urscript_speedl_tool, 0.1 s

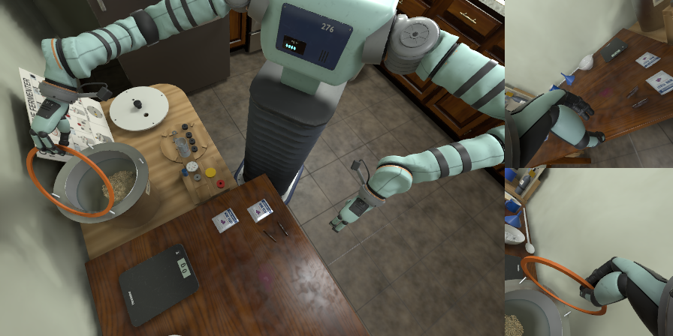R -408 487 268, -13 93 -33, -34 -36 -87, 0, tips 12 38 103, 17 43 105, 4 42 104. L 299 646 160, 0 100 0, 66 0 75, 32, tips 13 -17 104, 17 -61 105, 3 -62 105. Base. Camera 868, 7 90 44, 100 -7 0

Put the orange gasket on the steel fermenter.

speedl(in_tool([-0.011, -0.178, 0.074, 0.48, 0.05, -0.22]), a=5) # right
rq_move(255) # right
set_thumb([0.000, 0.000, 0.000]) # right
set_index([0.000, 0.000, 0.000]) # right
set_middle([0.000, 0.000, 0.000]) # right
speedl(in_tool([0.000, 0.000, 0.000, 0.00, 0.00, 0.00]), a=5) # left
rq_move(151) # left
set_thumb([0.000, 0.000, 0.000]) # left
set_index([0.000, 0.000, 0.000]) # left
set_middle([0.000, 0.000, 0.000]) # left
set_base([0.000, 0.000, 0.00])
